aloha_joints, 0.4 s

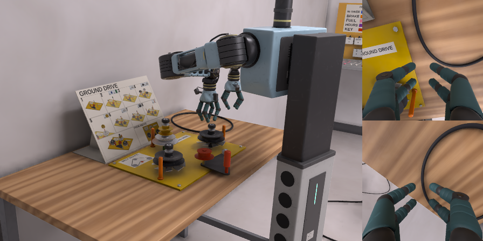R joints 81 51 -101 96 82 -73 -11, 482 -239 95, 0 0 -100, 53 85 0, 25, tips 19 -21 131, 19 21 131, -19 21 131, -19 -21 131. L joints 73 15 -95 91 -106 81 -9, 416 -11 88, -1 0 -100, 5 -100 0, 26, tips 18 21 131, 19 -21 131, -19 -21 131, -19 21 131. Torso joints 779. Base. Camera -795 1176 608, 73 -62 -30, -64 -77 2
[1.272, 0.254, -1.659, 1.589, -1.857, 1.418, -0.156, 0.23, 0.018, 0.021, 0.131, 0.019, -0.021, 0.131, -0.019, -0.021, 0.131, -0.019, 0.021, 0.131, 1.409, 0.887, -1.760, 1.677, 1.428, -1.269, -0.190, 0.23, 0.019, -0.021, 0.131, 0.019, 0.021, 0.131, -0.019, 0.021, 0.131, -0.019, -0.021, 0.131, 0.779, 0.000, 0.000, 0.000]

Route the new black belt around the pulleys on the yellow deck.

[1.236, 0.154, -1.623, 1.220, -1.854, 1.366, -0.059, 0.23, 0.018, 0.021, 0.132, 0.019, -0.021, 0.131, -0.019, -0.021, 0.131, -0.019, 0.021, 0.132, 1.363, 0.854, -1.793, 1.639, 1.395, -1.205, -0.204, 0.23, 0.019, -0.020, 0.131, 0.019, 0.021, 0.131, -0.019, 0.020, 0.131, -0.019, -0.020, 0.131, 0.779, 0.000, 0.000, 0.000]
